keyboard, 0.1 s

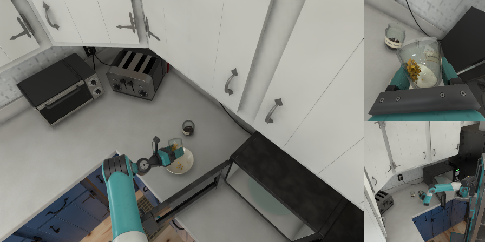R -43 1081 529, 81 22 55, 54 -64 -55, 65. Camera 1205, -1 84 54, 100 2 0

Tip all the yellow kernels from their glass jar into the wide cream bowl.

> d1 r1 s4 i3 e1 j2 x15
